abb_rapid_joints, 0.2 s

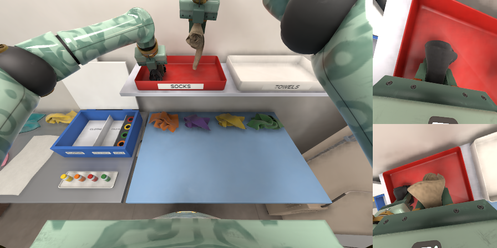R joints 118 -7 -109 29 -103 97 -171, 653 -37 1332, 43 0 -90, -7 -100 -4, 25. L joints 99 19 -88 65 103 -92 78, 651 129 1194, 43 -2 -90, 6 -100 4, 32. Torso joints 442. Base. Head 0 50. Camera 113 0 1474, 64 0 -77, 0 -100 0
T_ROB_R: MoveAbsJ [118.5,-7.0,-108.9,28.6,-102.7,97.1,-170.9], vmax, fine, tool0;
T_ROB_R: g_MoveTo 24.9;
T_ROB_L: MoveAbsJ [98.7,19.4,-88.2,65.1,103.1,-92.4,78.3], vmax, fine, tool0;
T_ROB_L: g_MoveTo 31.6;
Set_torso [441.5];
Set_base [0.0,0.0,0.0];
Set_head [0.0,50.0];

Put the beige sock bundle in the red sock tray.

T_ROB_R: MoveAbsJ [118.5,-7.1,-108.9,28.4,-102.7,97.2,-171.0], vmax, fine, tool0;
T_ROB_R: g_MoveTo 23.3;
T_ROB_L: MoveAbsJ [98.6,19.3,-88.2,64.8,103.1,-92.4,78.1], vmax, fine, tool0;
T_ROB_L: g_MoveTo 30.3;
